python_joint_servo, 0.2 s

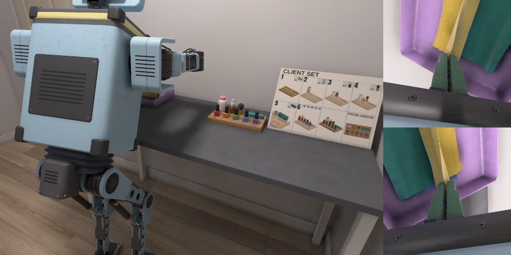R joints 109 12 -94 96 53 -88 6, 552 -11 879, 47 -8 -88, 86 -16 48, 2. L joints 103 45 -85 104 57 -69 -38, 599 200 881, 48 -10 -87, -86 16 -49, 2. Torso joints 406. Base. Camera -715 -590 1314, 86 24 -45, 27 -96 1
right.servo_j([1.901, 0.216, -1.636, 1.667, 0.933, -1.533, 0.103])
right.gripper.move(0.002)
left.servo_j([1.800, 0.783, -1.481, 1.808, 0.997, -1.200, -0.657])
left.gripper.move(0.002)
torso.move(0.406)
base.move(0.000, 0.000, 0.000)

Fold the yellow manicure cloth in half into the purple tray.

right.servo_j([1.875, 0.213, -1.653, 1.699, 0.906, -1.542, 0.143])
right.gripper.move(0.000)
left.servo_j([1.769, 0.809, -1.491, 1.854, 0.957, -1.190, -0.624])
left.gripper.move(0.000)
